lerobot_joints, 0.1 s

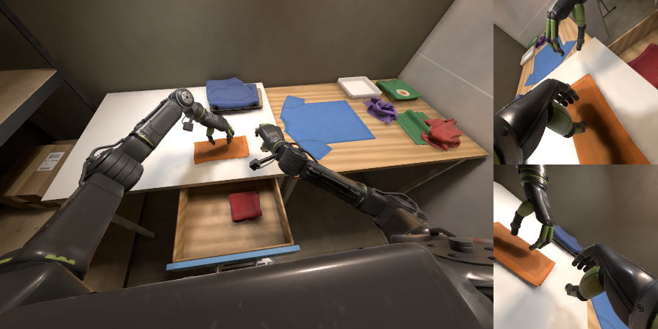R joints 27 39 -49 119 -7 -58 58, 528 -127 895, 52 9 -85, 84 14 53, 40, tips 14 19 124, 21 74 125, 4 74 126, -12 75 122, -28 77 109. L joints 66 10 -58 46 88 -74 -65, 587 31 855, -1 0 -100, -2 100 0, 47, tips 15 -15 124, 21 -78 125, 4 -78 125, -13 -78 122, -28 -80 110. Torso joints 416. Base. Head -8 55. Camera 95 -11 1374, 57 -8 -82, -14 -99 0
{"right_j1.pos": 27.4, "right_j2.pos": 38.9, "right_j3.pos": -48.8, "right_j4.pos": 118.7, "right_j5.pos": -7.2, "right_j6.pos": -57.5, "right_j7.pos": 57.8, "right_grip.pos": 42, "right_thumb_x.pos": 14.4, "right_thumb_y.pos": 19.3, "right_thumb_z.pos": 124.4, "right_index_x.pos": 21.2, "right_index_y.pos": 74.4, "right_index_z.pos": 125.4, "right_middle_x.pos": 4.2, "right_middle_y.pos": 74.5, "right_middle_z.pos": 125.6, "right_ring_x.pos": -12.4, "right_ring_y.pos": 75.0, "right_ring_z.pos": 121.7, "right_little_x.pos": -27.5, "right_little_y.pos": 77.0, "right_little_z.pos": 109.4, "left_j1.pos": 66.2, "left_j2.pos": 10.4, "left_j3.pos": -58.1, "left_j4.pos": 45.7, "left_j5.pos": 87.7, "left_j6.pos": -74.3, "left_j7.pos": -64.7, "left_grip.pos": 49, "left_thumb_x.pos": 14.6, "left_thumb_y.pos": -15.5, "left_thumb_z.pos": 124.3, "left_index_x.pos": 21.1, "left_index_y.pos": -78.0, "left_index_z.pos": 125.4, "left_middle_x.pos": 3.7, "left_middle_y.pos": -77.9, "left_middle_z.pos": 125.2, "left_ring_x.pos": -12.6, "left_ring_y.pos": -78.4, "left_ring_z.pos": 121.8, "left_little_x.pos": -27.5, "left_little_y.pos": -80.5, "left_little_z.pos": 109.7, "t1.pos": 415.7, "forward.pos": 0.0, "left.pos": 0.0, "turn_left.pos": 0.0, "pan.pos": -8.0, "tilt.pos": 55.0}

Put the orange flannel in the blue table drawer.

{"right_j1.pos": 27.4, "right_j2.pos": 38.9, "right_j3.pos": -48.8, "right_j4.pos": 118.7, "right_j5.pos": -7.2, "right_j6.pos": -57.5, "right_j7.pos": 57.8, "right_grip.pos": 42, "right_thumb_x.pos": 14.6, "right_thumb_y.pos": 19.6, "right_thumb_z.pos": 124.4, "right_index_x.pos": 21.1, "right_index_y.pos": 74.5, "right_index_z.pos": 125.4, "right_middle_x.pos": 4.3, "right_middle_y.pos": 74.5, "right_middle_z.pos": 125.6, "right_ring_x.pos": -12.4, "right_ring_y.pos": 75.1, "right_ring_z.pos": 121.7, "right_little_x.pos": -27.6, "right_little_y.pos": 77.3, "right_little_z.pos": 109.4, "left_j1.pos": 65.5, "left_j2.pos": 10.5, "left_j3.pos": -57.9, "left_j4.pos": 45.1, "left_j5.pos": 87.6, "left_j6.pos": -73.8, "left_j7.pos": -65.8, "left_grip.pos": 50, "left_thumb_x.pos": 14.7, "left_thumb_y.pos": -15.6, "left_thumb_z.pos": 124.3, "left_index_x.pos": 21.0, "left_index_y.pos": -77.7, "left_index_z.pos": 125.4, "left_middle_x.pos": 3.8, "left_middle_y.pos": -77.5, "left_middle_z.pos": 125.2, "left_ring_x.pos": -12.6, "left_ring_y.pos": -77.8, "left_ring_z.pos": 121.9, "left_little_x.pos": -27.5, "left_little_y.pos": -80.7, "left_little_z.pos": 109.7, "t1.pos": 415.7, "forward.pos": 0.1, "left.pos": 0.1, "turn_left.pos": 0.0, "pan.pos": -8.0, "tilt.pos": 55.0}
